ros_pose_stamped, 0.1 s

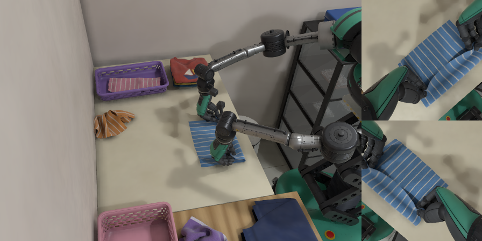R 566 -203 782, -67 8 -73, 74 16 -66, 0, tips 15 42 124, 23 51 126, 4 49 126, -13 46 122, -28 49 110. L 571 -9 786, -65 -6 -75, -75 18 64, 0, tips 13 -37 125, 18 -50 125, 4 -50 126, -13 -47 122, -28 -49 109. Base. Camera 919 782 1772, -14 -71 -69, -98 20 0
right_pose: {position: {x: 0.5657, y: -0.2030, z: 0.7817}, orientation: {x: -0.613, y: -0.701, z: 0.206, w: 0.301}}
right_gripper: {position: 0.0000}
right_thumb: {thumb_x: 0.0148, thumb_y: 0.0415, thumb_z: 0.1244}
right_index: {index_x: 0.0234, index_y: 0.0505, index_z: 0.1258}
right_middle: {middle_x: 0.0040, middle_y: 0.0492, middle_z: 0.1264}
right_ring: {ring_x: -0.0127, ring_y: 0.0464, ring_z: 0.1221}
right_little: {little_x: -0.0275, little_y: 0.0490, little_z: 0.1096}
left_pose: {position: {x: 0.5712, y: -0.0089, z: 0.7863}, orientation: {x: 0.609, y: -0.712, z: -0.201, w: 0.287}}
left_gripper: {position: 0.0000}
left_thumb: {thumb_x: 0.0131, thumb_y: -0.0367, thumb_z: 0.1252}
left_index: {index_x: 0.0180, index_y: -0.0496, index_z: 0.1252}
left_middle: {middle_x: 0.0040, middle_y: -0.0500, middle_z: 0.1257}
left_ring: {ring_x: -0.0128, ring_y: -0.0467, ring_z: 0.1219}
left_little: {little_x: -0.0280, little_y: -0.0486, little_z: 0.1087}
base: {forward: 0.0000, left: 0.0000, turn_left: 0.000}

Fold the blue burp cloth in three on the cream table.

right_pose: {position: {x: 0.5670, y: -0.2032, z: 0.7833}, orientation: {x: -0.613, y: -0.701, z: 0.206, w: 0.301}}
right_gripper: {position: 0.0002}
right_thumb: {thumb_x: 0.0176, thumb_y: 0.0655, thumb_z: 0.1137}
right_index: {index_x: 0.0198, index_y: 0.0355, index_z: 0.1190}
right_middle: {middle_x: 0.0046, middle_y: 0.0411, middle_z: 0.1212}
left_pose: {position: {x: 0.5714, y: -0.0088, z: 0.7873}, orientation: {x: 0.609, y: -0.711, z: -0.201, w: 0.287}}
left_gripper: {position: 0.0003}
left_thumb: {thumb_x: 0.0179, thumb_y: -0.0638, thumb_z: 0.1135}
left_index: {index_x: 0.0196, index_y: -0.0351, index_z: 0.1187}
left_middle: {middle_x: 0.0047, middle_y: -0.0426, middle_z: 0.1219}
